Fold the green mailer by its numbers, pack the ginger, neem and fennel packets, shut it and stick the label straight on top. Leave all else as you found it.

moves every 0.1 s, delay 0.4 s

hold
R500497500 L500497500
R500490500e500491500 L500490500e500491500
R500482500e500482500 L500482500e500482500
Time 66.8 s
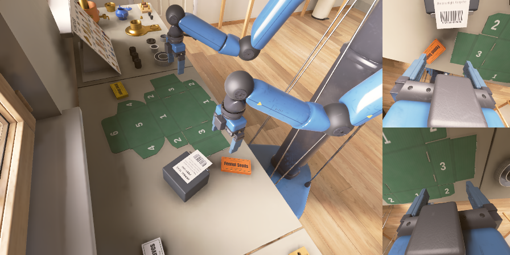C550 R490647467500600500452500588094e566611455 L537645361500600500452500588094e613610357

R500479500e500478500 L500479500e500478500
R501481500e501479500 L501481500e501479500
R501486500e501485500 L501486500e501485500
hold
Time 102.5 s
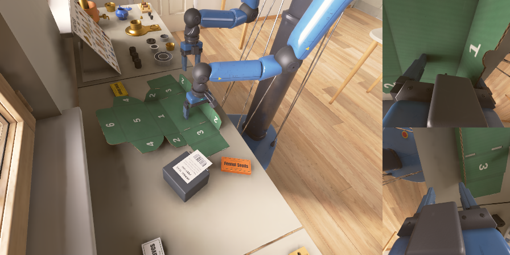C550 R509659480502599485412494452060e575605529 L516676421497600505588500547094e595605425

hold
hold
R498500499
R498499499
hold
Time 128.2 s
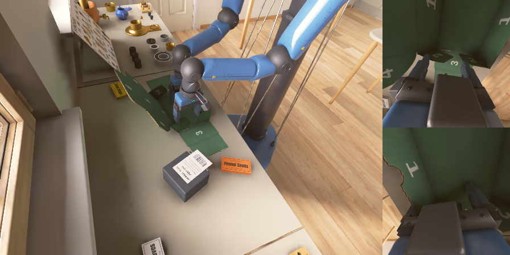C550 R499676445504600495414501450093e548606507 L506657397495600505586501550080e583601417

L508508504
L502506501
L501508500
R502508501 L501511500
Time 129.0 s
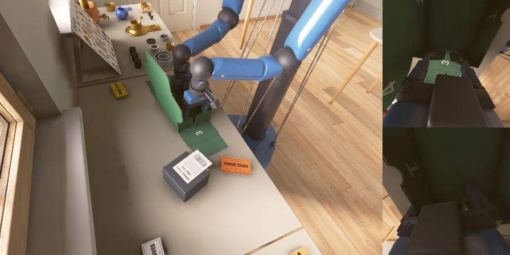C550 R499676445504600495414501450093e548606507 L513659402495600505586502550079e591604420

R505455503
R505457503
R503474501
hold
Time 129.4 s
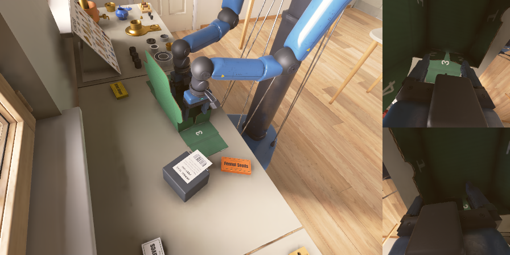C550 R501668446507600496414504449093e549606507 L513659402495600505586502550079e592604420

R499500499
hold
R496501501500502500460 L501511500501500498489
R485501512500515500460
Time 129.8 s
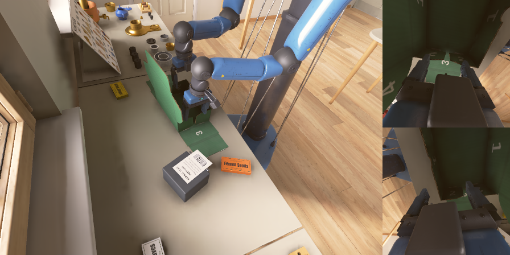C550 R503654447508600496414505449093e550606509 L513659402495600505586502550079e592604420

R474501524500528501460
R469500529500534501500
R468501530500534501500
R468501530501534502460
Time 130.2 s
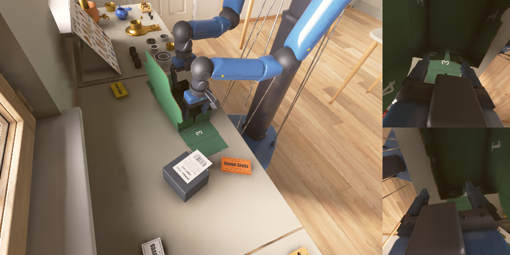C550 R501654448507600496412505453093e550606509 L513659402495600505586502550079e592604420

R468500530501535502460 L501509500
R468500530500535501460
R469501529500534501460
R469501530501534502470
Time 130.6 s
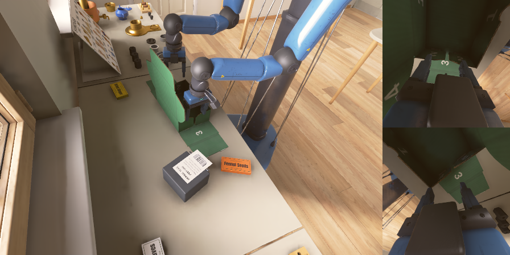C550 R488654461503600493400504502059e550606512 L513659402496600505586501550067e592604420

R469502530501534501500
R470508528501532500500
R474517525503528499500
R484530516504518497500
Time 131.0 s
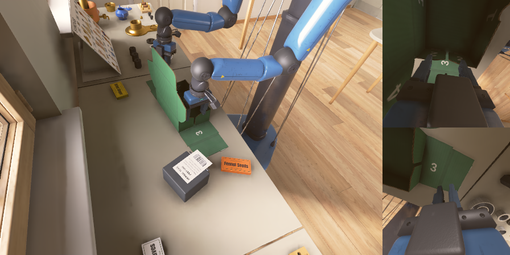C550 R475654475497600493415502553009e548606514 L513659402496600505586501550067e592604420

R493536505504507495500
R498524500
R499508499
hold
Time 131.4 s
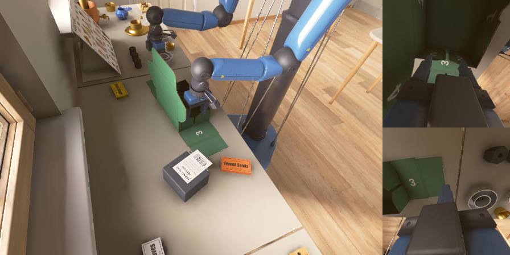C550 R463659487496600497447500585000e542605514 L513659402496600505586501550068e592604420

hold
hold
R499516499500494499500
R498530500501489499500
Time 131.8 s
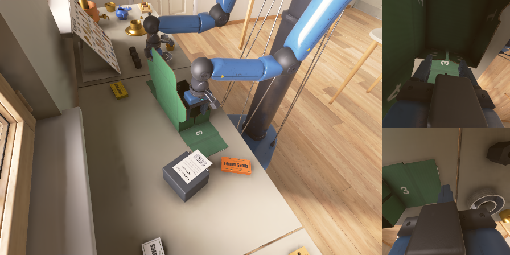C550 R463667488500600500450500586000e539604513 L513659402496600505586501550067e592604420

R498526499501492500500
R500515497
R502507496
R502503495
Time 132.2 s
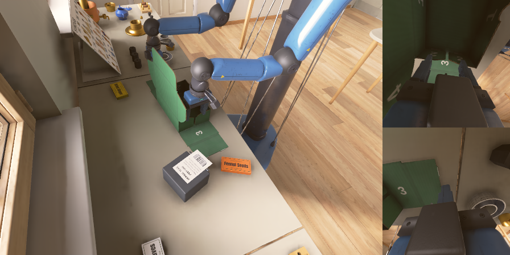C550 R463672488500600500445500583000e538604513 L513659402496600506586501550067e592604420

R503503494
R503503494
hold
R502503496499500500500
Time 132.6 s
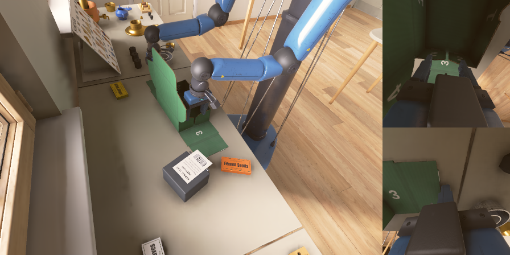C550 R463677487500600500441499581000e537604512 L513659402496600505586501550067e592604420

R502503496498500502500
R502502496496500504500
R501501496494500506500
R501501496493500509500
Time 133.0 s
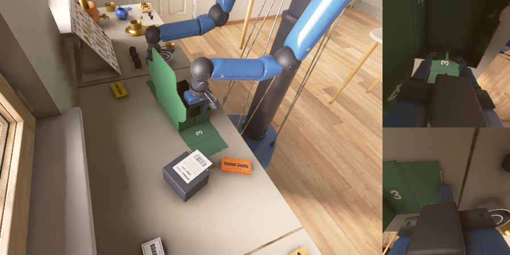C550 R463677486499600501441499581000e538604512 L513659402496600505586501550067e592604420

R501500496493500510500
R502500496493502509500
R502501495494506505500
R502501495495509500500
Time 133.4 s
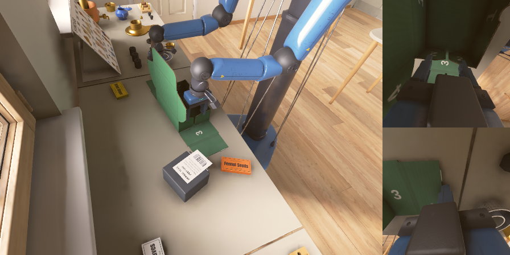C550 R463677486491599495441498581000e542605514 L513659402496600505586501550067e592604420

R502501496495510497500
R501501497495510495500
R501500497493506490500
R502498496491501484500
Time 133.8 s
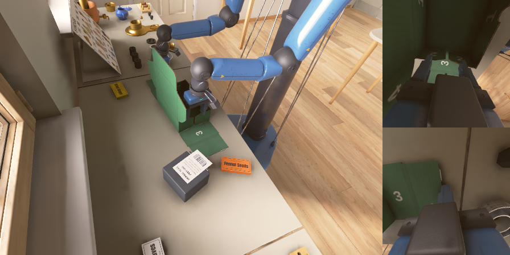C550 R464676486479597489447498585000e551607517 L513659402496600505586501550067e592604420

R501493495488496482500
R501488494485494483500
R502482493484494486500
R503476492486494490500
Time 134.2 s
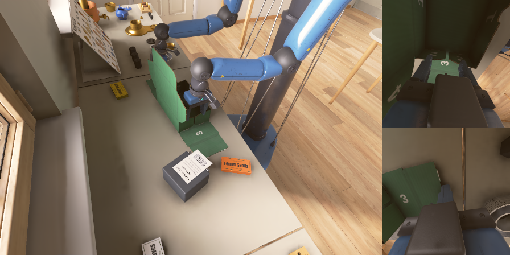C550 R464676486488598482457511589000e549606516 L513659402496600505586501550067e592604420

R505471489490497495500
R507468485494500498500
R510468481498501501500
R512469476501501503500
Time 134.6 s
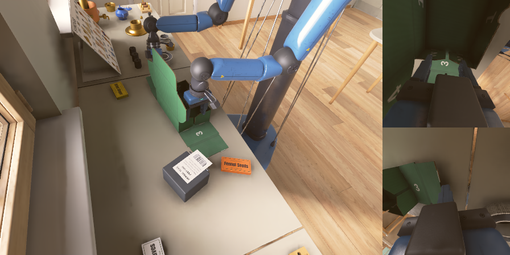C550 R465670484511592462455539580000e537604516 L513659402496600505586501551067e592604420

R514472472504501504500
R516475469507501505500
R518479466510500507500
R519484465512500508500
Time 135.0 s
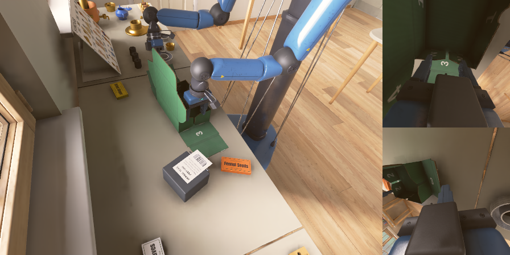C550 R469656477512589456455545577000e539605516 L513659402496600506586501551067e592604420

R519492467514500508500
R517498472514500508500
R510500484508500505500
hold
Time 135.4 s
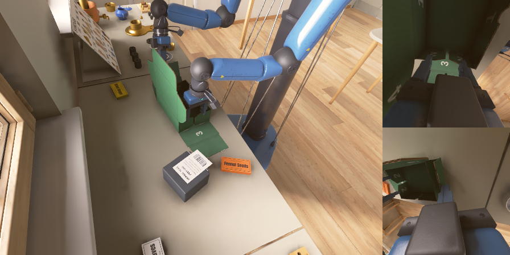C550 R476645464503594467452530582000e546606514 L513659402496600506586501551067e591604420

R499501499
hold
hold
hold
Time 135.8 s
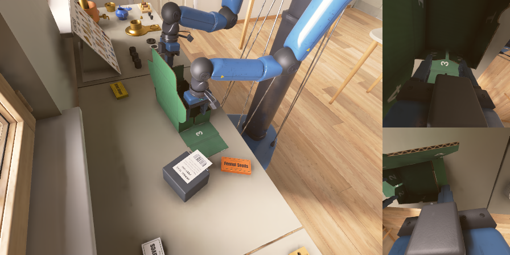C550 R483643455494598483450512586000e548606511 L513659402496600506586501551067e591604420

hold
R499502499
hold
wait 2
R499501499500500500540 L501509500501500499506
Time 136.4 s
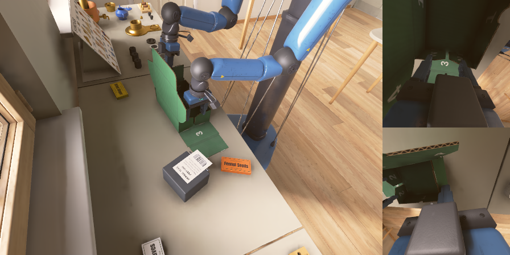C550 R483643455494598482450512586000e548606511 L513659402496600506586501551067e592604420

R499501499500500500540
R499501499501500500540
R499501499501500500540
R499501498500500500538
hold
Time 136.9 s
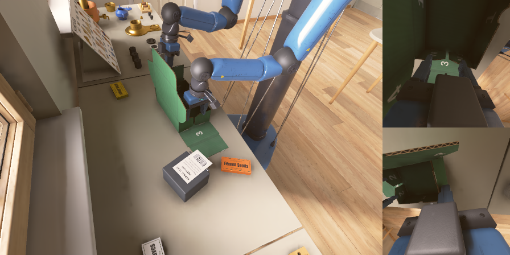C550 R483644455494598482450513586000e548606511 L513659402496600506586501551067e592604420

hold
R499500499
R501504496500500499500
R504513490
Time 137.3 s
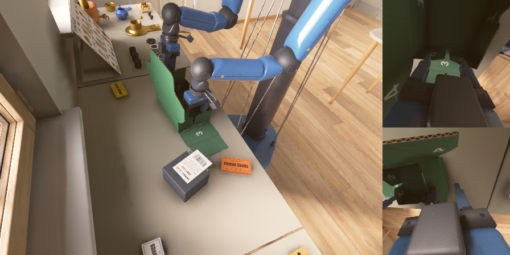C550 R483644455494598483450512586048e548606511 L512659402495600506586501551073e592604420

R506520486
R505523486501500501500
R503523487502500503500
R500522488501500505500
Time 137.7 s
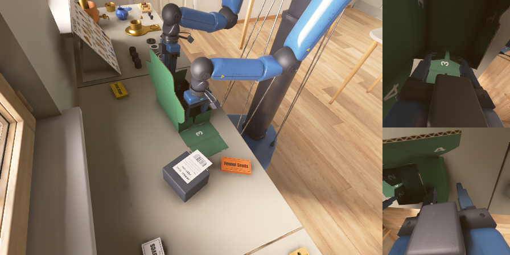C550 R483645454494598482450512586050e548606511 L512659402495600506586501551073e592604420

R496520490499501506500
R494517493498501507500
R493516493496501507500
R493517491493501506500
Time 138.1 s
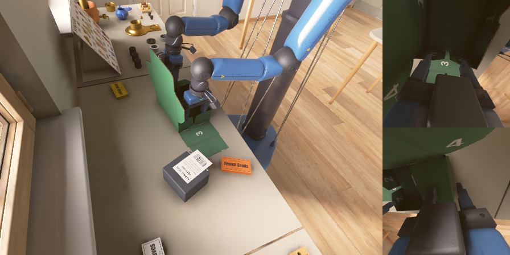C550 R486654448491598484449510586050e549606510 L512659402495600506586501551073e592604420

R493516491493501506500
R492514492497501509500
R490514494501501511500
R489514495503501512500
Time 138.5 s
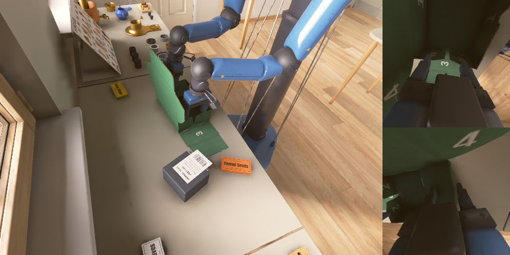C550 R484661445482596479450509586050e551606512 L512659402495600506586501551073e591604420

R488514497505500513500
R488512501509500513500
R491508502509500509500
R495504501504500504500
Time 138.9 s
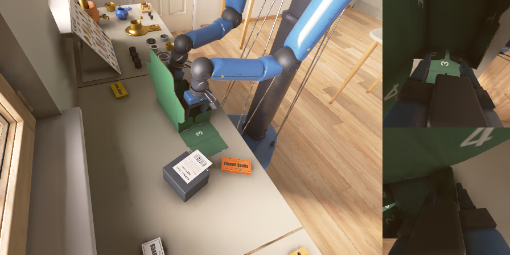C550 R480666442468592476450505586050e553607513 L512659402495600506586501551073e591604420

R497502500501500501500
hold
hold
R497502502500500500460
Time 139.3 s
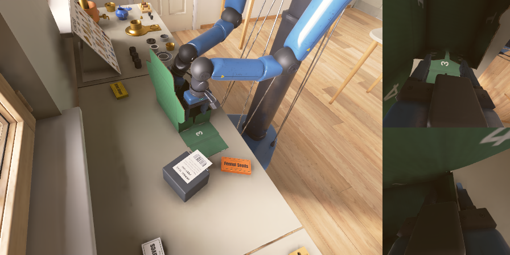C550 R477670442454588485450488586050e553607512 L512659402495600506586501551073e592604420

R496504504
R496503505
R497502504
R497501503501500500500
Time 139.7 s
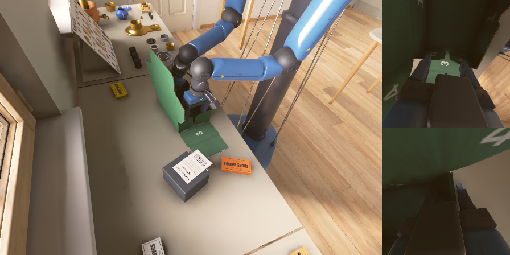C550 R476670442454588485450488586050e553607512 L512659402495600506586501551073e592604420

L503510499500500498500
R498504501
R498503499
R498502499501500500500
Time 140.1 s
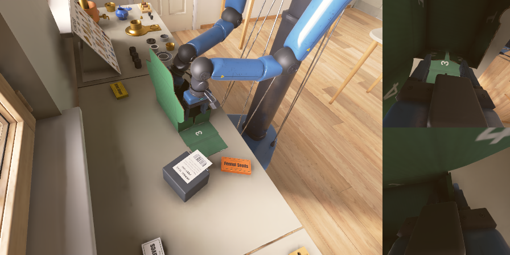C550 R476671444454588484450490586030e553607513 L512659402495600506586501551073e591604420

R499501498499500499500
R499501498498500498490
R499502498497500498500
R499502498497500498500
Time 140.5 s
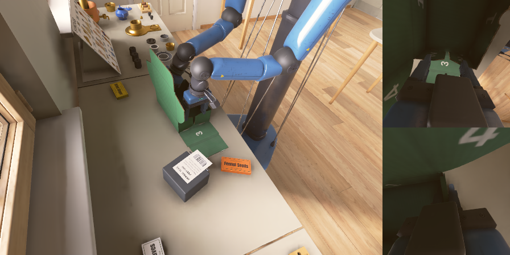C550 R475671445455588483450491586015e554607513 L512659402495600505586501551073e591604420

R499501498497500498504
hold
R499501498499500499500
hold
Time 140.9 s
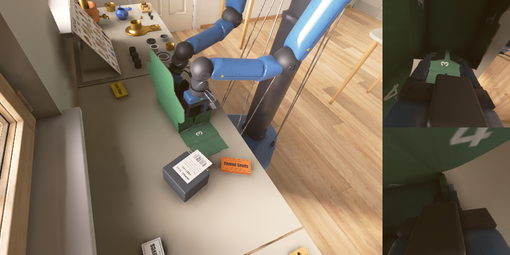C550 R475671444458588478449498586013e554607514 L512659402495600506586501551073e592604420

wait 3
R498506498500500501508
R497511498499499502500
R496516497498499503500
R496519497498500503500
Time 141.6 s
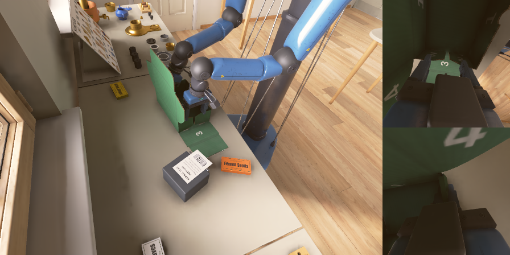C550 R476671444459588476450500587013e554607514 L512659402495600506586501550073e592604420

R496521497498500503508
R497518498498499503500
R497517498
hold
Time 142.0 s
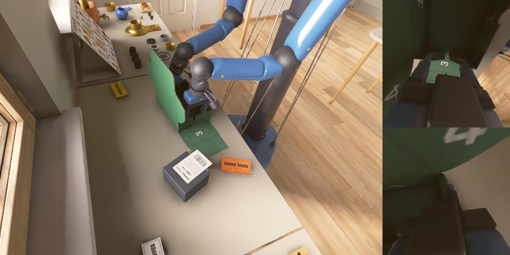C550 R475672444456586475450500587014e554607514 L513659402496600506586501551073e591603420

hold
L501502499500500499460
L502494498500498499460
R497517499 L504486489500489500460
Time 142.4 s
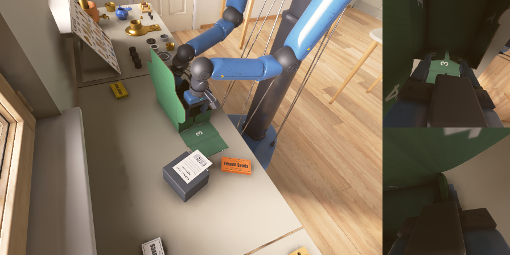C550 R475673443455585474450500587014e555607514 L513659402496600506586501551072e591603420

L508483480500478500460
L513490474501470500460
L514498470501466500462
R497515499499500501500 L514502468500465499500
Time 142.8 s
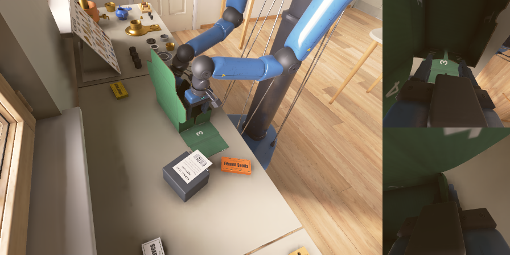C550 R475673443455585474449500586014e555607515 L514657402496600506584500554059e592604420

R498514500500500500500 L515503468500465499500
R499511500500500499500 L515502469500465500500
R499509500501500498500 L515502469500465500500
R499508500 L516502469500464500500
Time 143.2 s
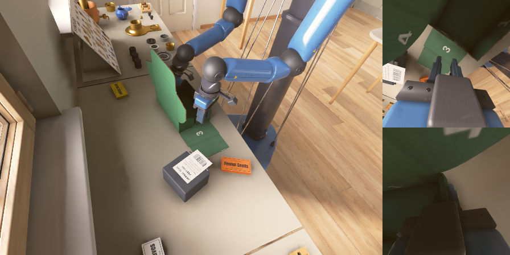C550 R475673443455585474449500586014e555607514 L521653390493600504551500586018e596605419

L517503470500465500500
L517509471500466499500
L515518474501469497500
L509530483502480495500
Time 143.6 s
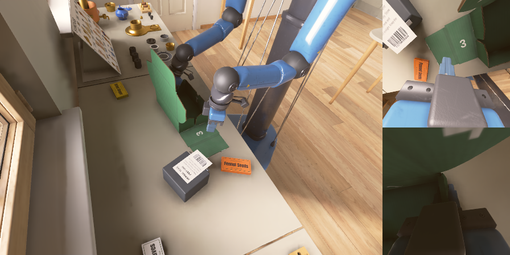C550 R475673443457587475449500586014e554607514 L528653376492600500499500600000e600605418

L503537493503492494500
L500525498502498496500
L499508500500500498500
hold
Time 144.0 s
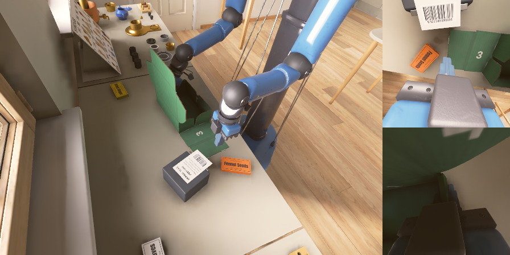C550 R475673443457587475449500586014e554607514 L535659365495600498452499588000e600605416

hold
L499501500
hold
hold
